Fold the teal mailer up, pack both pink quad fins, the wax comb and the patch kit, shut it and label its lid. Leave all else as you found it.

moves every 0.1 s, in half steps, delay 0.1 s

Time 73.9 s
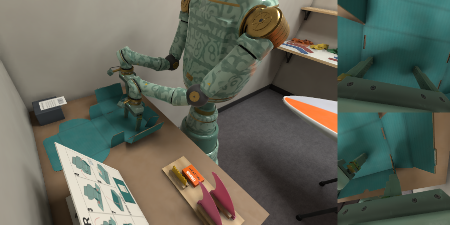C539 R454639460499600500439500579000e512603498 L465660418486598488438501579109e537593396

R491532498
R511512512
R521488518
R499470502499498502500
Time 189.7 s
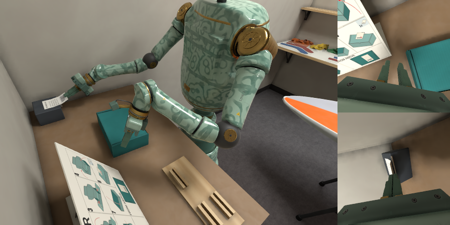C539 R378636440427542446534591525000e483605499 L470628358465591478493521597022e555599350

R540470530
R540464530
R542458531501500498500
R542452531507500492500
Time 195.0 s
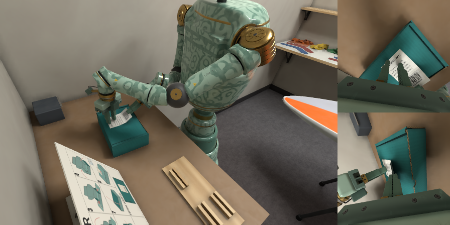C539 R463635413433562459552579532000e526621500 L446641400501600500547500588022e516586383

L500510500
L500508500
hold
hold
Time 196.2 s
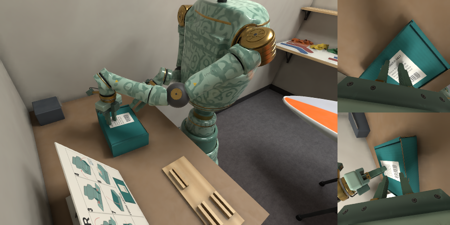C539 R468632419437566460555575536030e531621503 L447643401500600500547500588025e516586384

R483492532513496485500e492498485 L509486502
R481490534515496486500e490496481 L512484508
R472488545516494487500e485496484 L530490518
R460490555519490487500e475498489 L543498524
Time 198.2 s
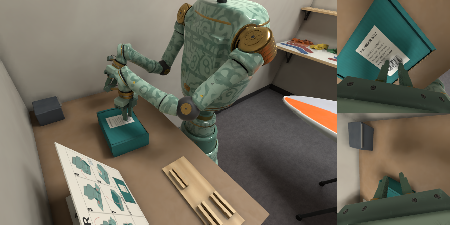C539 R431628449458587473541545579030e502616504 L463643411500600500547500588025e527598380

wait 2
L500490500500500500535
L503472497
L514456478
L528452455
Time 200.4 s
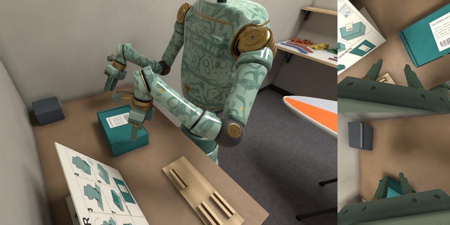C539 R431628448458587473541545579030e502616504 L481621363485599491516511598060e552589342

hold
hold
hold
hold
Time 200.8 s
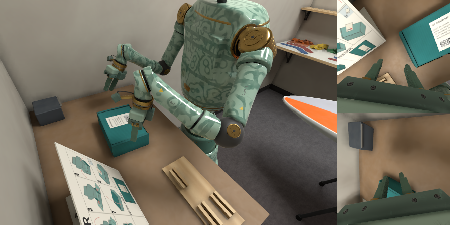C539 R431628448458587473541545579030e502616504 L481621363486599491516511598060e552589342

done
